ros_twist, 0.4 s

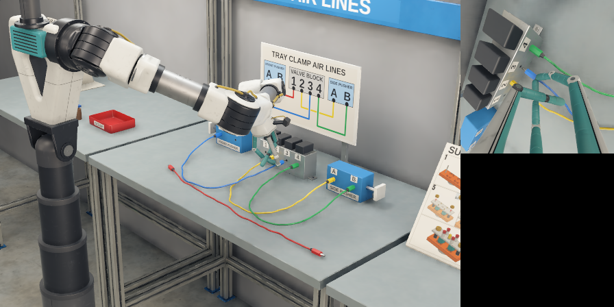R 646 -305 49, 39 -3 -92, -92 8 -40, 31, tips 0 53 154, 7 -1 196, -6 -1 195. Base. Camera -1097 -1633 980, 70 61 -38, 66 -75 0

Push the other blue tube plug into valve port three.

twist: {linear: {x: 0.012, y: -0.002, z: 0.001}, angular: {x: 0.00, y: 0.02, z: 0.00}}
gripper: {position: 0.040}
thumb: {thumb_x: 0.000, thumb_y: 0.000, thumb_z: 0.000}
index: {index_x: 0.000, index_y: 0.000, index_z: 0.000}
middle: {middle_x: 0.000, middle_y: 0.000, middle_z: 0.000}
cmd_vel: {linear: {x: 0.000, y: 0.000}, angular: {z: 0.000}}
